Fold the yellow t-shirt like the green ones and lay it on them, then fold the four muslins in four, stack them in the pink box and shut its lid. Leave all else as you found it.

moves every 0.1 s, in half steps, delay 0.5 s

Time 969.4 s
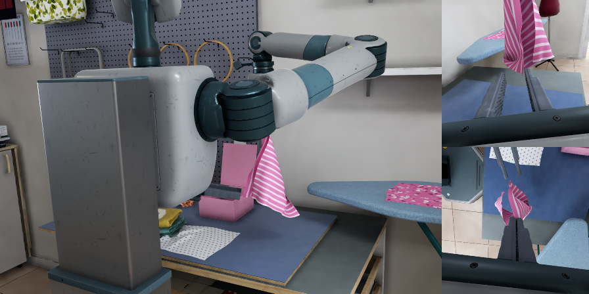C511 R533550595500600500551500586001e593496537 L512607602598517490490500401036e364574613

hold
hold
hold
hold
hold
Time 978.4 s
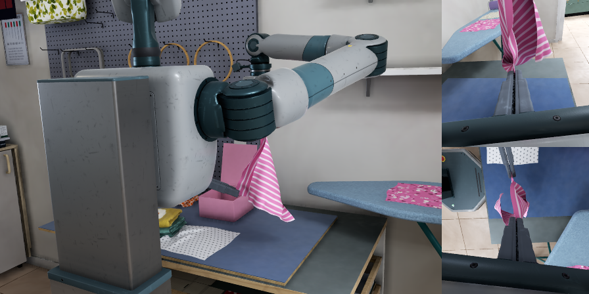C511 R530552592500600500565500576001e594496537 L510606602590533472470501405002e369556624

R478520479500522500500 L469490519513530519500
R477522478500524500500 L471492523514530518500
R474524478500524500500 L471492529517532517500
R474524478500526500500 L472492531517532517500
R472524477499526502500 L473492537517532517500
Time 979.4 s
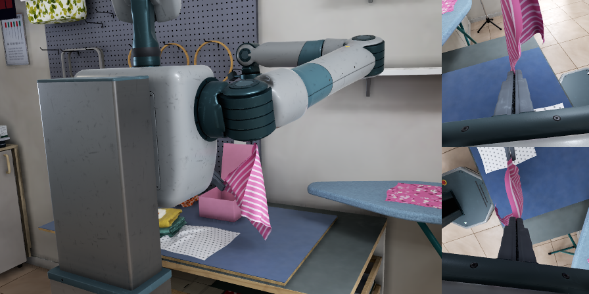C511 R522560585501600500585499553001e593496538 L498603610564558449437502423002e375536632

R468522479500526500500 L493490530519534519500
R467522481500528500500 L501488526521534515500
R467522481500528500500 L505486524522534511500
R466522482500528500500 L511486523524534508500
R466520482500526500500 L513486522524534508500
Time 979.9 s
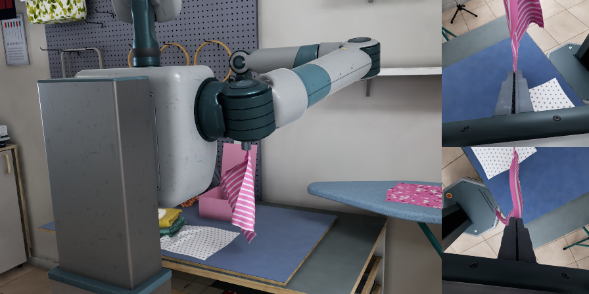C511 R516565582500600500593500537001e591497541 L494602618545570445421502438002e384529635

R464520481502526501500 L517484520525534506500e571468505
R463520483502526501500 L519484519524534508500e570468502
R465520484500526503500 L519484519524534505500e573468502
R465520484499526502500 L520486517522534507500e568470498
R466518485500526500500 L519484514522534507500e570468497
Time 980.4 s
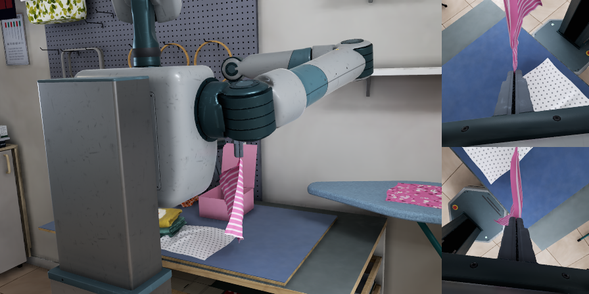C511 R510569579501600500598499520001e588498544 L495600623526581447409502458002e396523638

R466520485500526500500 L519484511522532507500
R468518486500526500500e475500521 L517482507524532505500
R468518486500526500500 L515482503524532505500
R469518487500524500500 L514482498523532502500
R469518487500524500500 L515482496522532501500
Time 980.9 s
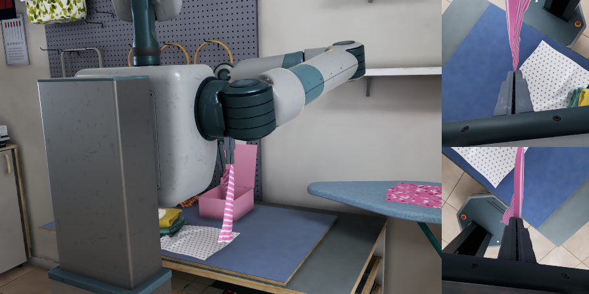C511 R503574576500600500600500503001e584499549 L498597628511589456402502480002e409516638

R471518489500524500500 L515484493520532497500
R471516489500524500500 L519484491518530496500
R473516490500522500500 L519484487518530496500
R473516490499522502500 L521482485516528495500
R474516491499520502500 L521484485516528495500
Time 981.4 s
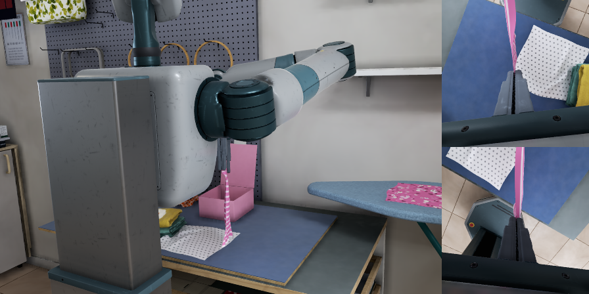C511 R497578574501600500599499485001e578499553 L501594629500595468400501501002e419510637

R476514492500520500500 L522484484516528495500e526476492
R476514492500520500500 L523484482516526495500
R476514492500520500500 L521484481515526496500
R478512493502518501500 L520484480515524496500
R479512495502516501500 L521484478514524495500
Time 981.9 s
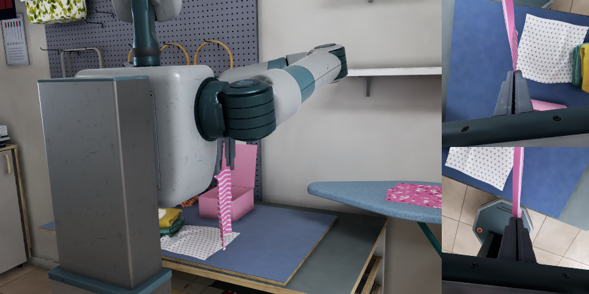C511 R492581572501600500596499471001e574500557 L505592627497598480402502521002e424506636

R480510493500516500500 L521486478512522497500
R482510494500516500500 L518488479512520497500
R484508495500514500500 L517488480510518497500
R485508497500512500500 L514488481510516497500
R488506496 L511490486507512498500
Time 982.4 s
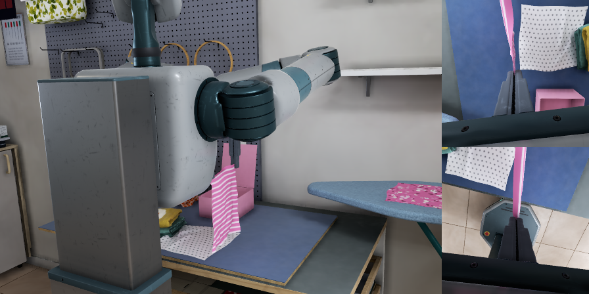C511 R487584571501600500591499458001e569501560 L509589625498600491408501538002e428501635

hold
hold
hold
hold
hold
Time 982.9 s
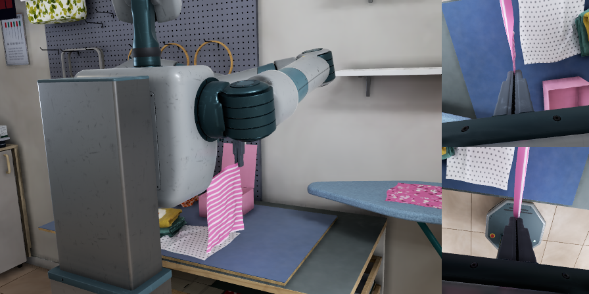C511 R484586571501600500587499450001e566502562 L512587621499600498413500550002e431498634

hold
hold
hold
R500498497500502500500
hold
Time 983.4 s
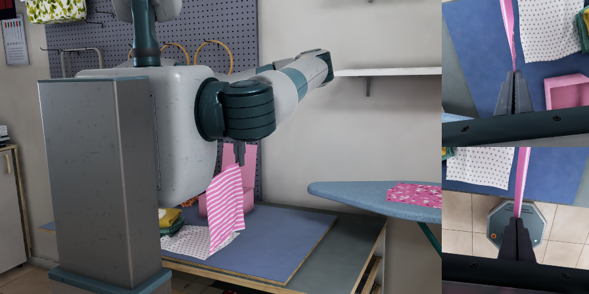C511 R483587571501600500586499449001e565503563 L513587620500600500414500551002e432498633

hold
R497506498 L497506500
R493516502 L493516502
R490526503 L489526504
R489532504 L489532504
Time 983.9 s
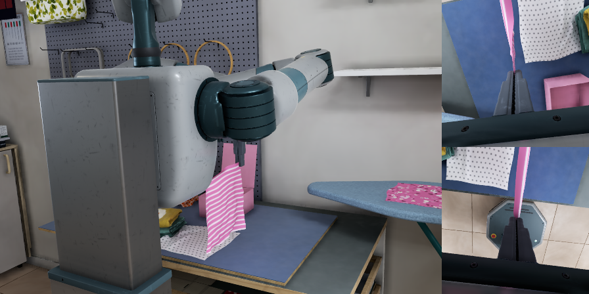C511 R483587571501600500586499449001e565503563 L513587620500600499414500551002e432498633

R490536503502500501500 L492536504501500498500e499520504
R492538501 L496536502
R496536499 L500536500
R500536497 L501534498502500501500
R509532492500500503500 L510532493
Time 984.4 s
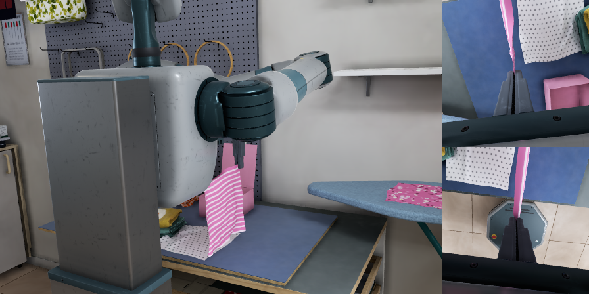C511 R483589571501600500586499448001e565504564 L512589621500600499414500551002e431499634

R519532487502500504500 L519530487503500502500
R531530478 L531530478503500502500
R540528472504500505500 L542528474505500504500
R545528469 L547528470
R547530467502502504500 L547530470503500502500e563520482
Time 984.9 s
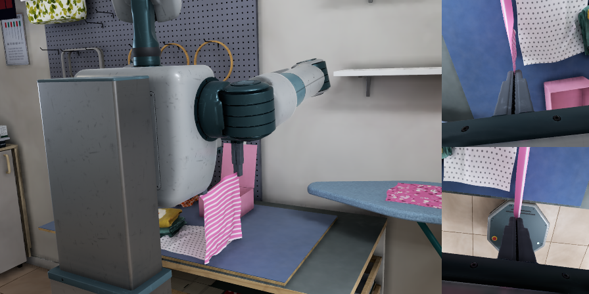C511 R482596572500600500586500449001e563510565 L511596622500600500414500551002e431503634

R544532470502502504500 L544532470503500502500e564524480
R541534471 L543534472e560520479
R541534471500500503500 L541534471503500502500e561524478
R541534471 L542534474
R541536471500500503500 L540534472502500504500
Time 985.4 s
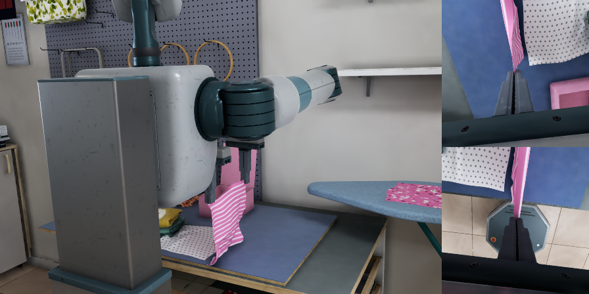C511 R488602568498600502586503449001e570515561 L518602618498600502414497551002e440506633

R541536471503500502500e545524459 L542536474
R540536472503500502500 L542536474
R541536471 L542536474502502501500
R541536471500500503500 L540536472
R540536472 L540534472
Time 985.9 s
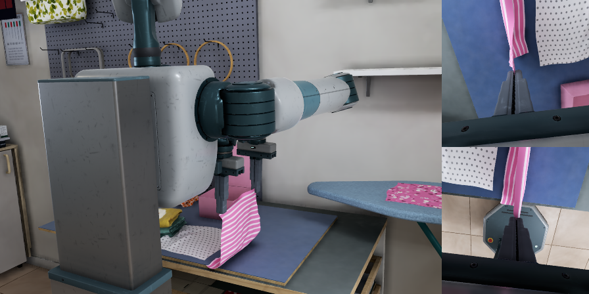C511 R497609563495600503585505448001e580520555 L526609613496600503414495551002e451510629

R540534472 L540534472502500501500
R539534474 L540534472
R539534474502500501500 L539534474
R539534474 L538532476503500500500
R536532474 L537530477
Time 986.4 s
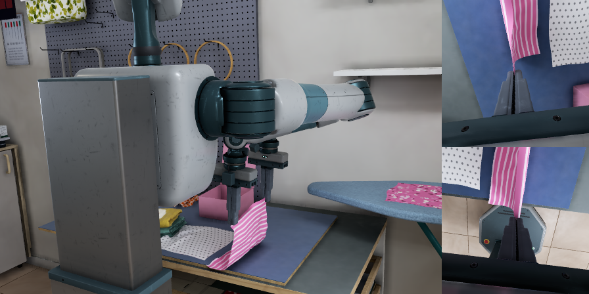C511 R505616558494600504585508448001e588525547 L535617608494600503414493551002e461516624

R535530476 L535530476
R532528477e528512459 L534530478502500501500e542526466
R531528478e526510462 L533528479
R529526477 L531526478
R530524480 L530524480
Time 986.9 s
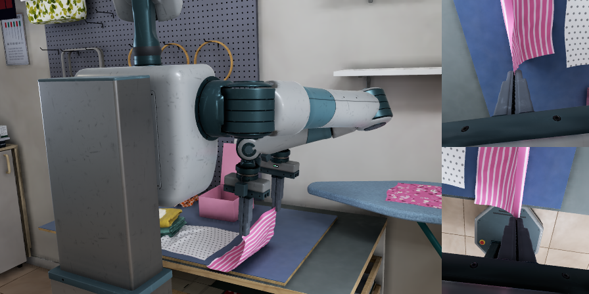C511 R513623553492600505585509448001e596530537 L543623603493600504414492551002e470523619

R527524480 L526522482
R526522482 L525520483
R522520484 L523518485
R521516485 L521516485
R514512488 L516510489
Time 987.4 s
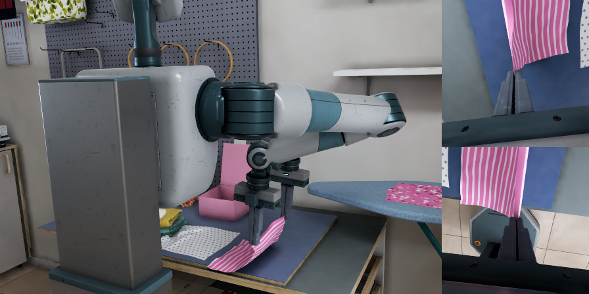C511 R520629549492600505585509448001e602533529 L549629599492600504414491551002e478527613

hold
hold
hold
hold
hold
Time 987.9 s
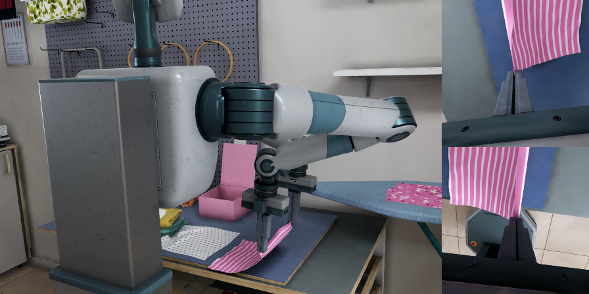C511 R525633546492600505585509448001e605536523 L555634596492600505414491551002e483532608

hold
R496498499 L497498500
R494498501
hold
hold
L496498499
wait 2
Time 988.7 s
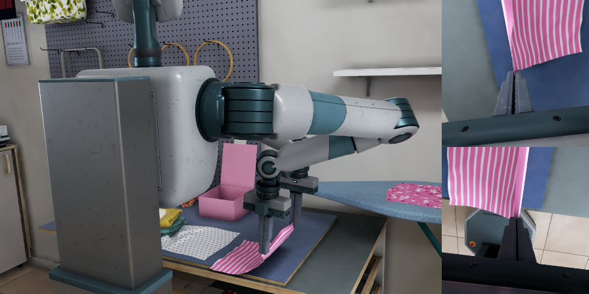C511 R526634546493600505585509448001e606536521 L555634596492600505414491551002e484533607

R492494501498500499500 L492492504498500496500
R485490507496500495500 L485488507498502493500
R477484511496500492500 L479482512494502491500
R472484514494498491500 L472480514494502488500
R468486516493498490500 L471484516492500487500
R466488520492498487500e449488576 L468488516492500487500e447490545
R463492520491500486500e440490582 L464494518491500486500e440494548
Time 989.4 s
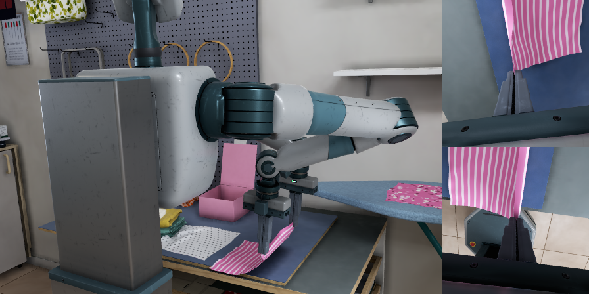C511 R525634546493600505585509448001e606536522 L555634596492600505414491551002e483533607

R459496522491500486500e433492585 L460496520491500486500
R456500522490500483500e428500584 L456500522489500484500
R453502523490500483500e421500583 L453502523490500483500
R452502524490500483500e417506578 L453502523489500482500
R452504524489500482500 L453504523489500482500
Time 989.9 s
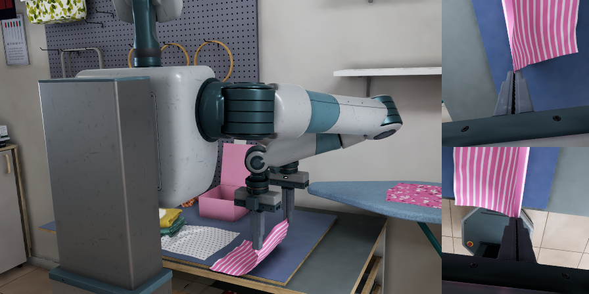C511 R521632549498600501586502449001e599535533 L551631598500600501414500552002e474530615

R454506526489500482500 L455508524489500482500
R454512526489500482500 L455512524489500482500
R454518526489500482500 L455518524489500482500
R457524525490500480500 L456524522488500479500
R458528524490500480500 L459528522488500479500
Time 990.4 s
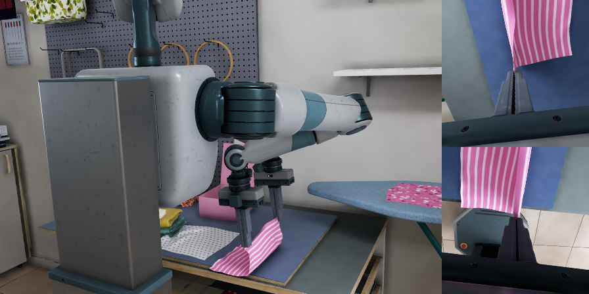C511 R513632553509599494585489449001e585534549 L543632603510599494415512551002e460530625

R459530522490500480500 L459532522488500479500
R460532520490500480500 L460532520489500482500
R460532520489500482500 L461532519489500482500
R464532518490500483500 L465532517490500483500
R466532520490500483500 L467532518490500483500e436540503
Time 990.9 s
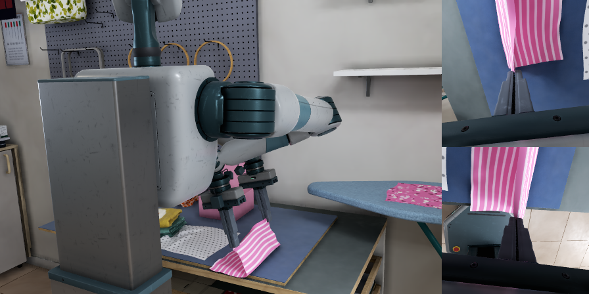C511 R504634559522597487583475451001e567537562 L534634607522597487417526550002e443534632

R470534517492500484500 L468534516492500484500
R471534516491500486500 L469532515492500484500
R472532514492500487500 L473532513491500486500
R473530513494500488500e438540504 L473530513492500487500
R477528511494500488500e447546498 L477528511492500487500
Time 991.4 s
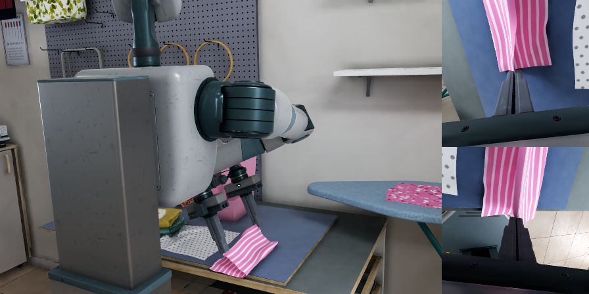C511 R496641563534592479579460453001e550544569 L527641612534592480421540547002e427543634

R480528510494500488500e453550493 L478526509494500488500
R483526510496500489500 L482524507496500489500
R485522507496500492500 L485522507496500492500
R490514503 L490514503
L494508501498500496500
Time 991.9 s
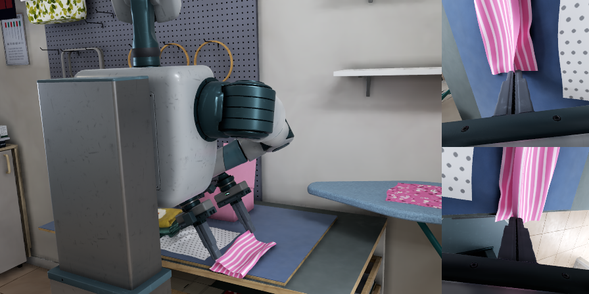C511 R491647567543586474574450456001e536550572 L521648615543586474426550545002e416550634

hold
hold
L500498497
hold
hold
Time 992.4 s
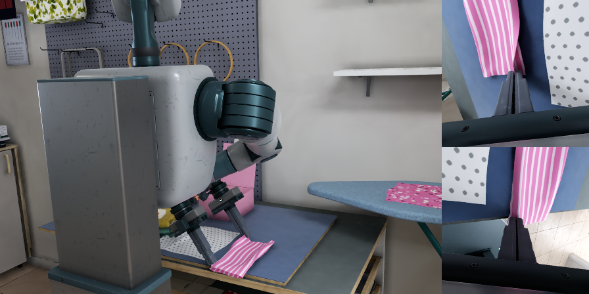C511 R487652568548582471571443458001e528558571 L517652617549582471430557543002e410557632

hold
R501500498 L502498497
L504498495
hold
R502498497
R502498497 L501496496
hold
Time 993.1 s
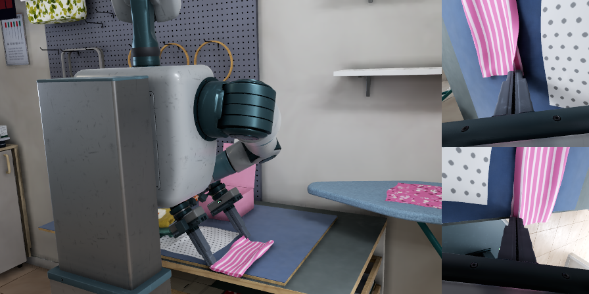C511 R487653569549582471571443458001e527558571 L517653617550582471430558542002e409557632

hold
hold
R500498500498500499510 L498496499500500500510
R497496500498500499513 L498494499500500500512
R496494499 L497494500
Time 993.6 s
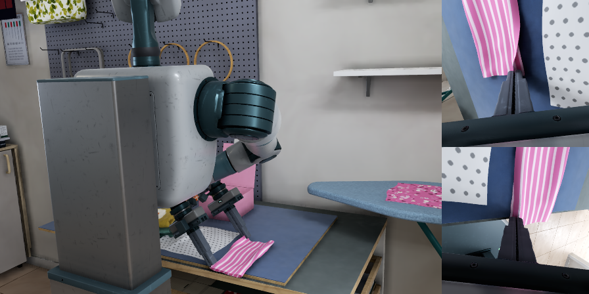C511 R487653568549582471571443458001e527558571 L518653617550582471430558542002e409558632

R496492499500500500506 L496492499500500500506
R496492499 L496492499
R497492500 L496492499
R497494500
hold
hold
